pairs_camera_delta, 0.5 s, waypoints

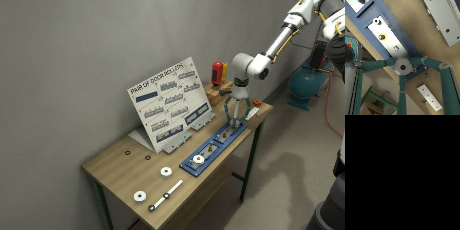R 290 32 1206, 2 80 59, 30 -57 76, 36, tips 0 -23 199, 21 13 199, -23 13 199. Base. Camera 801, -1 -80 -60

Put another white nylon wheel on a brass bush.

position x=+0 y=+12 z=+8 rotation rx=+0.0 ry=-0.1 rz=+0.0 grip=-15 thumb thumb_x=-1 thumb_y=+9 thumb_z=-2 index index_x=-14 index_y=-6 index_z=-4 middle middle_x=+16 middle_y=-9 middle_z=-5 | base forward=+0 left=+0 turn_left=+0.0
